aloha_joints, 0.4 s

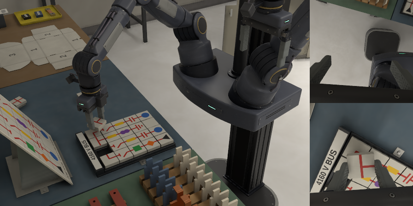R joints -18 56 -8 67 -14 63 85, 586 -86 81, 0 0 -100, -91 -42 0, 47. L joints -16 -14 -8 91 -23 105 3, 282 322 395, 0 0 -100, 0 -100 0, 110. Torso joints 586. Base. Camera 1010 849 850, -48 -66 -57, -80 60 -4
[-0.278, -0.251, -0.135, 1.586, -0.395, 1.838, 0.049, 1.00, -0.318, 0.969, -0.141, 1.171, -0.248, 1.104, 1.491, 0.43, 0.586, 0.000, 0.000, 0.000]

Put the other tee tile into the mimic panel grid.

[-0.278, -0.252, -0.135, 1.588, -0.394, 1.837, 0.049, 1.00, -0.430, 1.181, -0.202, 0.870, -0.143, 1.222, 2.068, 0.34, 0.586, 0.000, 0.000, 0.000]
